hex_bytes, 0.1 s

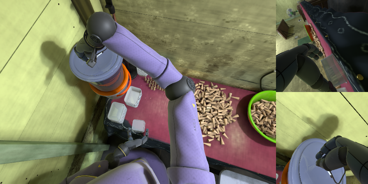R -204 443 297, 0 100 0, -91 0 42, 0, tips 17 33 106, 26 46 107, 7 46 107. L -58 812 73, 11 37 92, -99 1 12, 83, tips 17 11 104, 26 -92 107, 7 -92 107. Camera 856, -7 94 35, 100 7 0

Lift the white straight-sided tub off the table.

800800800800800800FFF800800800800800800800800800819807834800800800000800800800800800800800800800
